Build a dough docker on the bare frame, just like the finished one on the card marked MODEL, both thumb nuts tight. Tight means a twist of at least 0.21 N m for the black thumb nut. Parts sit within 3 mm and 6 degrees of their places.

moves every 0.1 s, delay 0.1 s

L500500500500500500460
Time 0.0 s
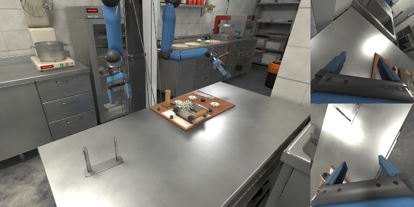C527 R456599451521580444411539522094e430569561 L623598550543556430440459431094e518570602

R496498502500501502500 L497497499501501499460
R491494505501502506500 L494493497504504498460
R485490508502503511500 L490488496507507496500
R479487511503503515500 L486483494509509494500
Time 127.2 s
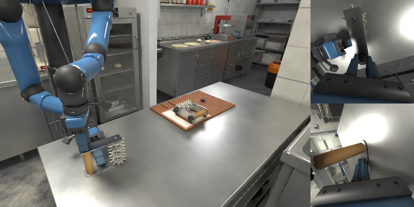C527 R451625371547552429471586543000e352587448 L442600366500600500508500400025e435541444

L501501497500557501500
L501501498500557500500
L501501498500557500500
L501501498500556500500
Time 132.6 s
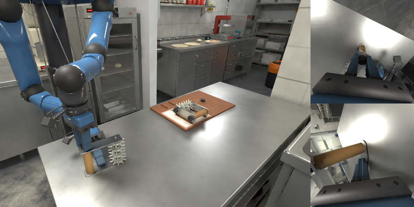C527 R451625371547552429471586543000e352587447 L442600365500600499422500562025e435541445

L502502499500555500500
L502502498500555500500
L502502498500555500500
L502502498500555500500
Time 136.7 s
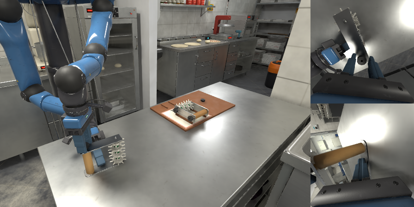C527 R451625371547552429471586543000e352587448 L442600365500600500510500400037e435541445

L501501498500445501500
L502501499500445500500
L501501499501444500500
L501501498501444501500
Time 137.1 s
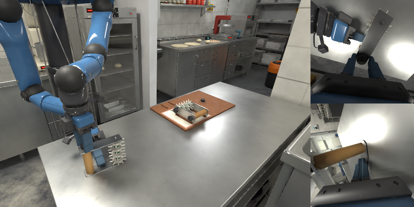C527 R451625371547552429471586543000e352587448 L442600365500600500581499442037e435541445

L501501498500445500500
L502502499500444500500
L501502499500444500500
L502501498500444500500
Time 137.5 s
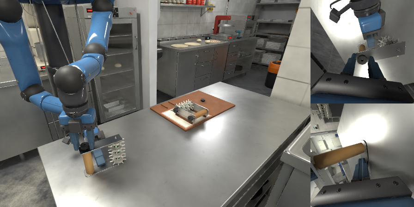C527 R451625371547552429471586543000e352587448 L442600365500600500597500524037e435541445

L501501498500445501500
L502501498500445501500
L502501499500444500500
L501501499500444500500
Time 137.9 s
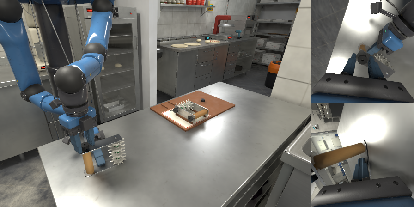C527 R451625371547552429471586543000e352587448 L442600365500600500546500589037e435540444

L501502499500444500500
L502501498500451500500
L501501498500473501500
hold
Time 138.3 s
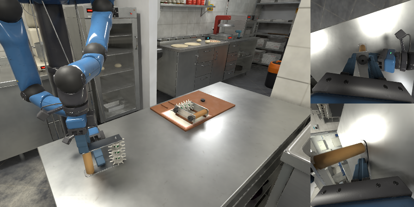C527 R451625371547552429471586543000e352587448 L442600365500600500472500596037e435541444

hold
L502501498500500500485
hold
hold
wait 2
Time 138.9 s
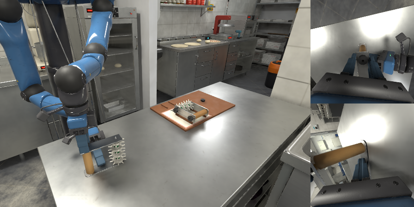C527 R451625371547552429471586543000e352587448 L442600365500600500470500595035e435541444

hold
L502501498500501500500
L502501497500517500500
L501502498500540500495
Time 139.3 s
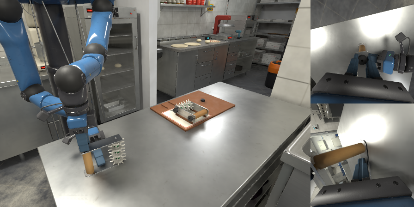C527 R451625371547552429471586543000e352587447 L442600366500600500474500597025e435541445

L501502498500553500500
L501501498500556500500
L501501498500556500500
L501501498500556500500
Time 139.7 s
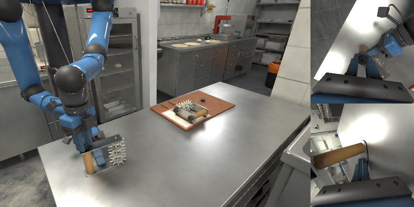C527 R451625371547552429471586543000e352587448 L442600366500600500550500586025e435541445

L501502498500555500500
L501502498500555500500
L501502498500556500500
L501501498500556500500
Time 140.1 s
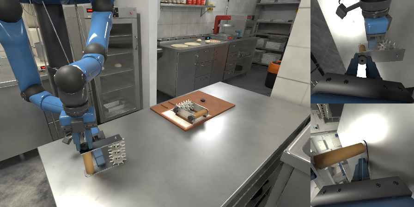C527 R451625371547552429471586543000e352587447 L442600366500600500598500519025e435541445

L501501498500556500500
L501501498500556500500
L501502498500556500500
L501502498500556500500
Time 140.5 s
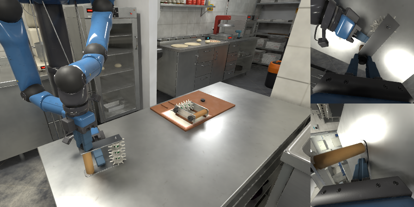C527 R451625371547552429471586543000e352587448 L442600366500600500578500438025e435541445

L501502498500556500500
L501501498500555500500
L501501498500555500500
L501501498500556500500
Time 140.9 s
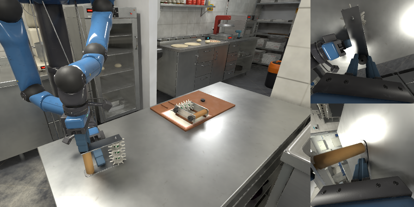C527 R451625371547552429471586543000e352587448 L442600366500600500505500400025e435541445

L501501498500556500500
L501502498500555500500
L501501498500555500500
L501501498500555500500
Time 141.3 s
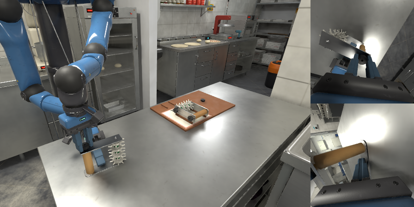C527 R451625371547552429471586543000e352587448 L442600366500600500428500431025e435541444

L501501498500539500500
L501501498500516500500
hold
hold
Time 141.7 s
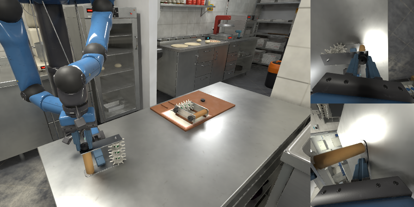C527 R451625371547552429471586543000e352587448 L442600366500600500405500470025e435541445

L501501498500500500514
L501501498500500500512
hold
hold
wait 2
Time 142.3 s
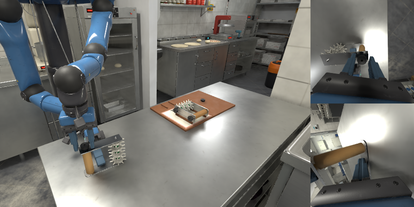C527 R451625371547552429471586543000e352587448 L442600365500600500405500470039e435541445

L501502499500493500500
L502502498500471500500
L502502498500452501500
L502501498500446501500
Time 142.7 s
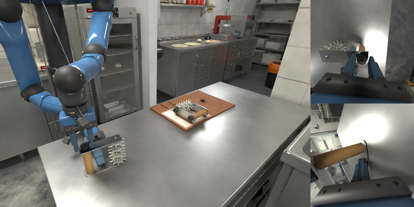C527 R451625371547552429471586543000e352587448 L442600365501600500412500452037e434541445

L502501499500445500500
L502501498500444500500
L502502498500444500500
L502501498500444500500
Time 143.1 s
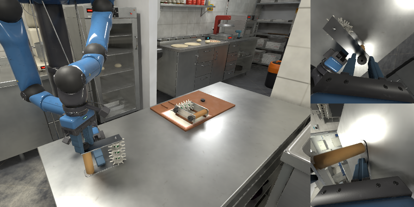C527 R451625371547552429471586543000e352587448 L442600365500600499478500403037e435541445

L501501499500445501500
L501501499500445501500
L502501499501444500500
L502501498501444500500
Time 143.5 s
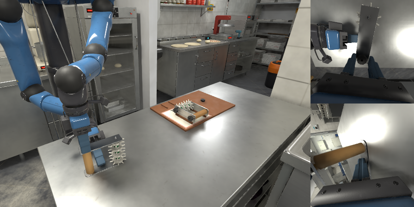C527 R451625371547552429471586543000e352587448 L442600365500600499559499419037e435541445

L501501498500445500500
L501502499500445501500
L502502499500444501500
L502501498500444500500
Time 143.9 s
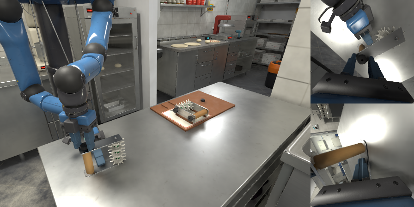C527 R451625371547552429471586543000e352587447 L442600365500600500600500492037e435541445

L501501498500445500500
L501501499500445500500
L502501499500444500500
L502501498500444501500
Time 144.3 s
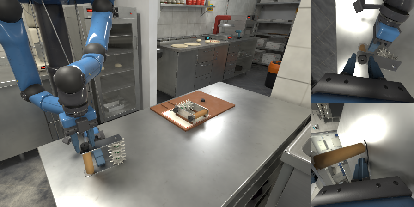C527 R451625371547552429471586543000e352587448 L442600365500600500579500562037e435541445

L501502498500444501500
L501502499500445500500
L501501499500452500500
L502501498500473500500
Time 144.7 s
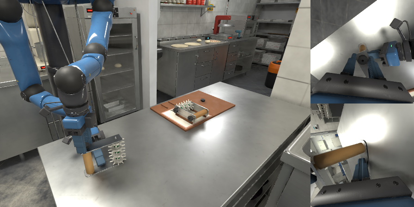C527 R451625371547552429471586543000e352587448 L442600365500600500504500600037e435541445

L502501498
L501501498500499501500
hold
hold
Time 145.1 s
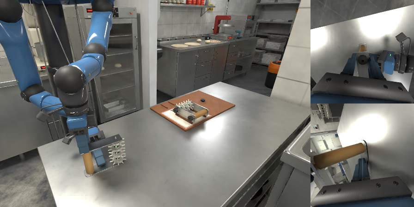C527 R451625371547552429471586543000e352587448 L442600365500600500470500595037e435541445

L502501499500500500484
hold
hold
hold
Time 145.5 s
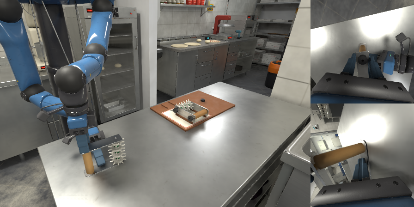C527 R451625371547552429471586543000e352587448 L442600365500600499470501595037e435541445

hold
L502502497500500500493
L501502497501507500500
L501502497500528500500
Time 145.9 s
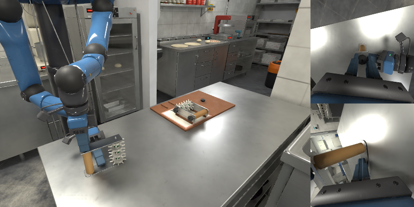C527 R451625371547552429471586543000e352587447 L442600366500600500470500595025e435541445

L501502498500547500500
L501502498500554500500
L500502498500555500500
L500502498500554500500
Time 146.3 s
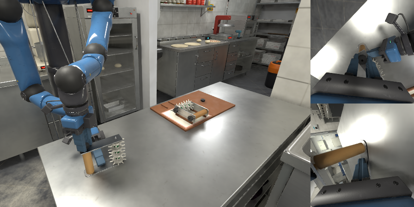C527 R451625371547552429471586543000e352587448 L442600366500600500529500596025e435541445

L500502498500554500500
L500502498500555500500
L500501498500555500500
L500501498500555500500
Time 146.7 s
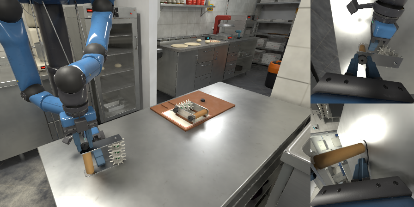C527 R451625371547552429471586543000e352587448 L442600365500600500591500542025e435541445

L500501498500554500500
L500501498500554500500
L501501498500555500500
L501501498500555500500
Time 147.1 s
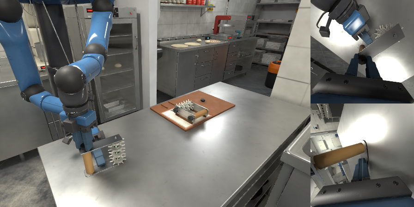C527 R451625371547552429471586543000e352587448 L442600365500600500592500461025e435541445

L501501498500554500500
L501501498500554500500
L501501498500555500500
L501501498500555500500
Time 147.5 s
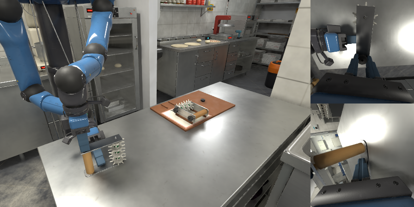C527 R451625371547552429471586543000e352587448 L442600366500600500532500405025e435541445

L501501498500555500500
L501501498500555500500
L501501498500554500500
L501501497500555500500
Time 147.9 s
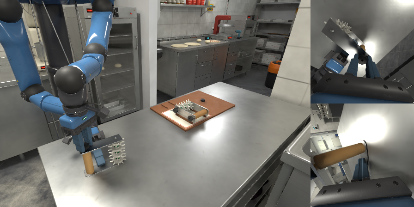C527 R451625371547552429471586543000e352587448 L442600366500600500451500413025e435541445

L501501497500548500500
L501501497500528500500
hold
hold
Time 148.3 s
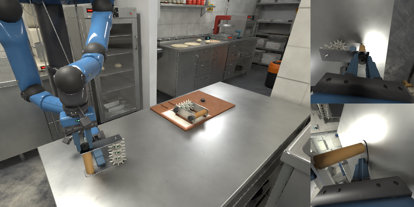C527 R451625371547552429472586543000e352587447 L442600366500600500409500459025e435540444

L500501498499502500514
L500501498499502500512
L500501498500501500500
hold
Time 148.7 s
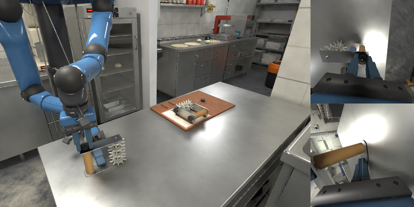C527 R451625371547552429472586543000e352587447 L442600366500600500408500460025e435541445

hold
hold
hold
L503496499
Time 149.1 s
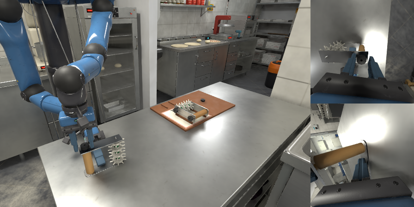C527 R451625371547552429472586543000e352587447 L441600365500600500408500461037e434541445

L503487500
L510481506498496500500
L519480515496490500500
L527483523494485501500
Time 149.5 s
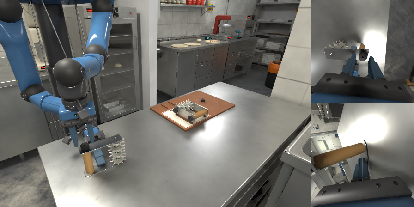C527 R451625371547552429472586543000e352587447 L443594367501600498409500459037e435544446

L533488528493482501500
L536494531492479500500
L538497532492478500500
L538500533492478501500
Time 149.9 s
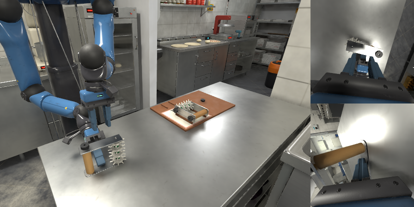C527 R451625371547552429472586543000e352587447 L456588379503599487423493437037e440560459

L539501533492478501500
L540502534492478501500
L540503534492478501500
L540503534493478501500
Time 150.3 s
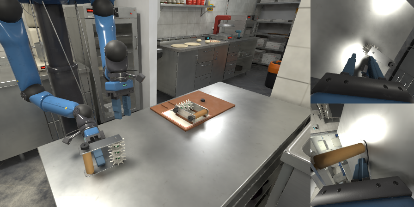C527 R451625371547552429472586543000e352587447 L472587395508596475448483416037e445571474

L540504535494478501500
L540505536494477501500
L541505536494477501500
L541505536495478501500
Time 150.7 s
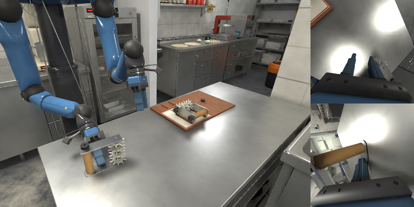C527 R451625371547552429472586543000e352587447 L488588412517593468479472406037e447578488

L541506537496478501500
L540506537497477502500
L540506537497477503500
L540507537497478503500
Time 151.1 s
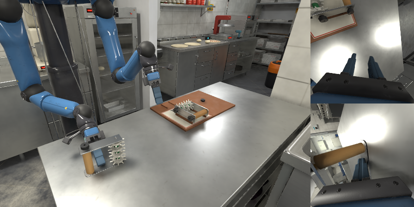C527 R451625371547552429472586543000e352587447 L506590430526591469513465407037e449581498

L540508538498478503500
L540508538499477504500
L540508538500477504500
L539509538500477505500
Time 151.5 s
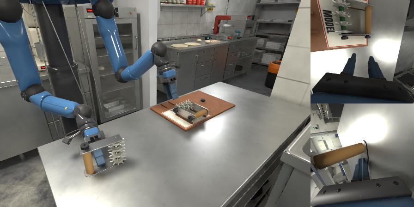C527 R451625371547552429472586543000e352587447 L523593448530592474546462419037e452582504

L538509538500478506500
L538509537500478506500
L538510537500478506500
L537510537500478507500
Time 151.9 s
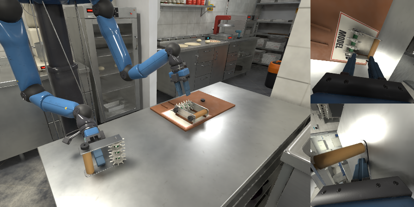C527 R451625371547552429472586543000e352587447 L537596463530594483570466437037e460580507

L535510536500478508500
L535511536501478508500
L534512536501478508500
L533513534501479509500
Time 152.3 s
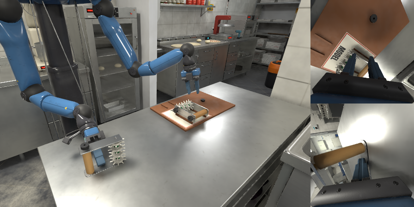C527 R451625371547552429472586543000e352587447 L554601483522597492592477469037e472575509

L533515533501479509500
L532518532501479509500
L529523529501479509500
L521524522501482507500
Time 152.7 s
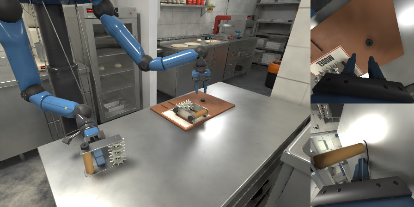C527 R451625371547552429471586543000e352587447 L568607499509600498600491501037e486565513

L511522511501487505500
L504516502501492503500
L501507498
hold
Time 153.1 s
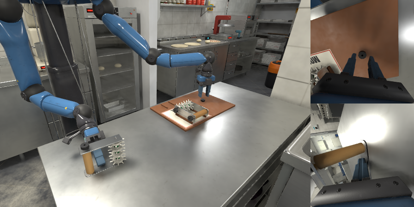C527 R451625371547552429471586543000e352587447 L573616506500600500597500522037e494557515

L501501498
hold
L501505499
L501511499
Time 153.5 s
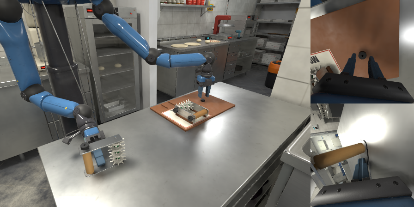C527 R451625371547552429471586543000e352587447 L573617506500600500597500523037e494557515

L502516499
L502516498
L501513498
hold
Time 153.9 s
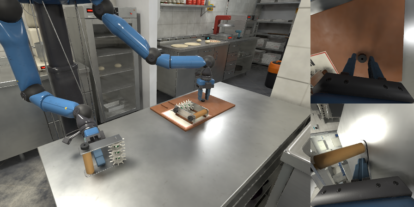C527 R451625371547552429471586543000e352587447 L573622506500600500597500523037e495557515

L501502499
hold
hold
L501501498500500500485
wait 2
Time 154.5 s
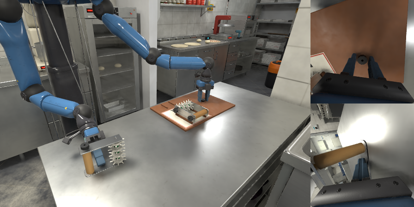C527 R451625371547552429471586543000e352587447 L573624506500600500597500523037e494557515

hold
hold
hold
L501497499
